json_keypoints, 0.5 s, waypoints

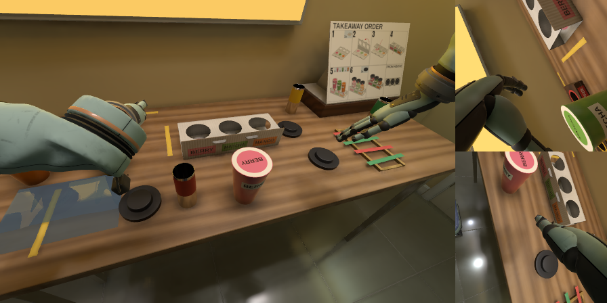R 363 -425 199, -36 -22 -90, 77 48 -43, 25, tips 46 87 62, 23 121 81, 3 129 86. L 562 87 196, 62 63 -47, -71 71 0, 81, tips 13 21 98, 18 -98 99, 3 -99 100. Base. Head -17 31. Camera 200 -29 431, 68 -25 -69, -29 -96 7
{"right": {"points": [406.8, -398.7, 307.4, 345.8, -436.1, 208.5, 380.5, -414.5, 189.2], "thumb": [46.3, 87.1, 62.4], "index": [22.8, 120.7, 81.3], "middle": [3.1, 129.1, 85.6]}, "left": {"points": [487.0, 11.6, 252.7, 526.0, 122.3, 196.4, 597.2, 51.3, 196.0], "thumb": [13.1, 20.5, 98.4], "index": [17.6, -98.5, 98.7], "middle": [3.4, -98.9, 100.2]}, "base": [0.0, 0.0, 0.000], "head": [-0.301, 0.539]}

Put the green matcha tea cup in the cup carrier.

{"right": {"points": [407.4, -397.8, 307.3, 346.3, -435.4, 208.4, 381.2, -413.7, 189.1], "thumb": [46.1, 87.1, 62.5], "index": [22.9, 120.8, 81.1], "middle": [2.9, 129.2, 85.5]}, "left": {"points": [522.3, 47.2, 190.3, 565.7, 153.5, 133.9, 628.6, 90.8, 134.0], "thumb": [14.0, -8.5, 104.8], "index": [17.5, -78.3, 105.0], "middle": [3.4, -87.0, 103.0]}, "base": [-0.2, 0.1, 0.000]}
